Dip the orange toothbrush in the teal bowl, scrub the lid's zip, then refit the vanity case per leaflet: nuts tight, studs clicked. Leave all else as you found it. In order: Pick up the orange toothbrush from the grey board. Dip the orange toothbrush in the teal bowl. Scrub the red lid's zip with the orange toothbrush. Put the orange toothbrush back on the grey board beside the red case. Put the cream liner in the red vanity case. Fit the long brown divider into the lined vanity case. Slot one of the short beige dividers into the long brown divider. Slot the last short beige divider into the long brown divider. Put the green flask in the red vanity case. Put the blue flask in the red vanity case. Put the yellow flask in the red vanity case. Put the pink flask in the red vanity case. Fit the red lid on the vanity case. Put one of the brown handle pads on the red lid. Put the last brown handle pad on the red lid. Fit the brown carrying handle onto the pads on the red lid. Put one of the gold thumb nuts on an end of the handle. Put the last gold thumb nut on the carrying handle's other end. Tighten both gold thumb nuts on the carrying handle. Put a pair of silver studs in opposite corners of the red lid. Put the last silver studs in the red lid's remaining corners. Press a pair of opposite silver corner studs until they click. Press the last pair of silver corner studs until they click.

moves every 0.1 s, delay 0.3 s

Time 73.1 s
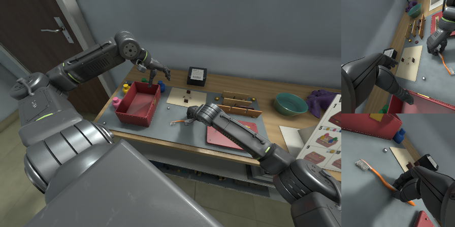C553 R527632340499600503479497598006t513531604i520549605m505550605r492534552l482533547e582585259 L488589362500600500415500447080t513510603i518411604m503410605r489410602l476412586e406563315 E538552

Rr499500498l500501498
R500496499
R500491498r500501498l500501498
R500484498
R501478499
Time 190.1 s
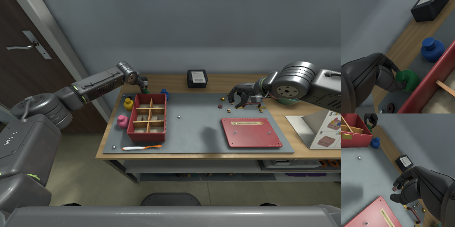C553 R566592333500600500466500594019t512524605i520555606m506555606r491534555l482533550e626542256 L464619383500600500475500403012t513478604i513444605m505463560r492466553l482467548e413568300 E500552

Lm500500497r500500498l500500498
hold
Li501518494m500500498r500500498l500500498
L500496499m500500498r500499498l500499498
L500490499
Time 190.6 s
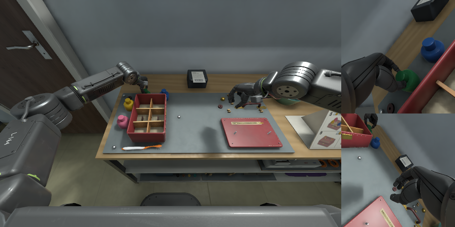C553 R566592333500600500466500594019t512524605i520555606m506555606r491534555l482533550e626542256 L464619383500600500475500403012t513478604i514443605m505463556r492467550l482467545e413568300 E500552

L500481499
L499472499m500499499r499499499l500499499
L499462498
L499451498e497475503
L500444495500502500500
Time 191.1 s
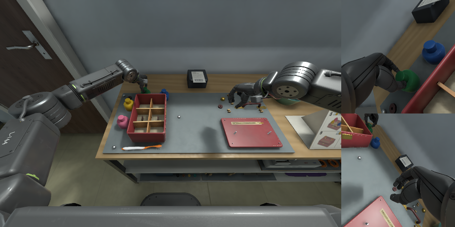C553 R566592333500600500466500594019t512524605i520555606m506555606r491534555l482533550e626542256 L464616383500600500475500403012t513478604i512444605m505463554r492466548l482466543e413567300 E500552

L500442489500506500500t501483495r500499499
L501452480500511500500
L501469473500516500500
L501485467499519500500
L501496465499521500500
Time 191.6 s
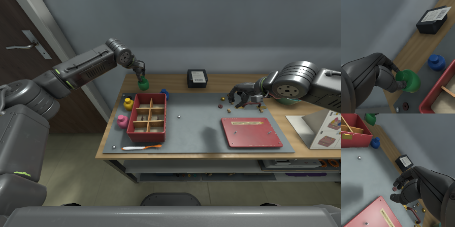C553 R566592333500600500466500594019t512524605i520555606m506555606r491534555l482533550e626542256 L464595381500600500471500404012t513478604i512444605m505462553r491465547l482465543e410558300 E500552

L501503464499522500500
L502508464499522500500
L502510467499520499500
L502511471499518499500
L501509479499513499500
